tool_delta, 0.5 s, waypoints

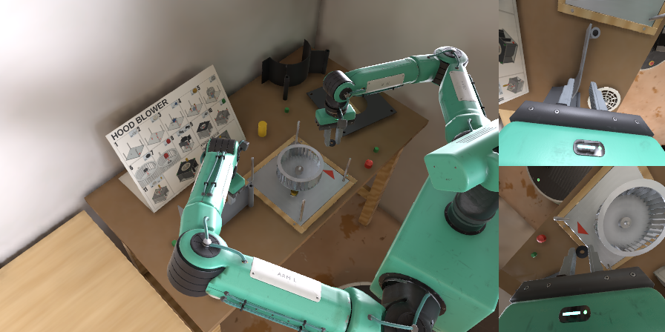R 264 1132 903, 4 98 -17, -98 1 -22, 24. L -66 1123 693, 1 100 0, 71 -1 -70, 30. Base. Camera 1277, 0 81 58, 100 0 0

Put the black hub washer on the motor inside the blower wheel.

R530597505500500500476 L500500500500500500500 B500500500
